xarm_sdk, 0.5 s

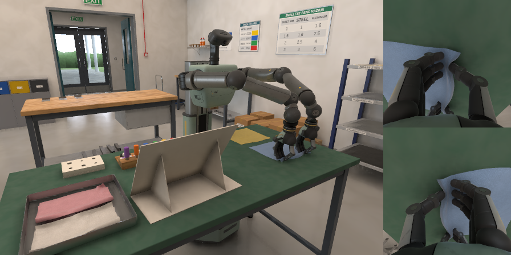R 634 -39 17, -9 2 -100, -99 14 9, 12, tips 0 -13 143, 23 16 146, 0 17 147, -23 16 147. L 659 133 17, -8 2 -100, 99 -15 -9, 9, tips 0 12 142, 23 -15 146, 0 -15 146, -23 -15 146. Base. Camera 1223 -1125 537, -75 59 -30, 62 78 0
right.set_servo_cartesian([634.4, -39.3, 17.1, 174.8, 0.6, -98.1])
right.set_gripper_position(81)
right.move_thumb(0.0, -13.1, 142.8)
right.move_index(23.0, 15.6, 146.3)
right.move_middle(0.0, 16.6, 146.8)
right.move_ring(-23.0, 16.4, 146.9)
left.set_servo_cartesian([659.1, 133.0, 16.5, -175.1, -0.3, 81.5])
left.set_gripper_position(62)
left.move_thumb(0.0, 12.1, 142.3)
left.move_index(23.0, -14.7, 145.9)
left.move_middle(0.0, -14.8, 146.0)
left.move_ring(-23.0, -14.6, 145.9)
base.move(0.0, 0.0, 0.0)

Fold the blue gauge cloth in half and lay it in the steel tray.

right.set_servo_cartesian([634.7, -39.8, 13.1, 174.6, 0.6, -98.1])
right.set_gripper_position(162)
right.move_thumb(0.0, -24.1, 147.3)
right.move_index(23.0, 16.6, 147.7)
right.move_middle(0.0, 14.8, 146.2)
right.move_ring(-23.0, 14.8, 146.1)
left.set_servo_cartesian([658.9, 133.3, 13.1, -175.0, -0.3, 81.4])
left.set_gripper_position(158)
left.move_thumb(0.0, 23.4, 147.4)
left.move_index(23.0, -16.7, 147.5)
left.move_middle(0.0, -15.5, 146.7)
left.move_ring(-23.0, -15.7, 146.7)
base.move(0.0, -0.2, 0.0)
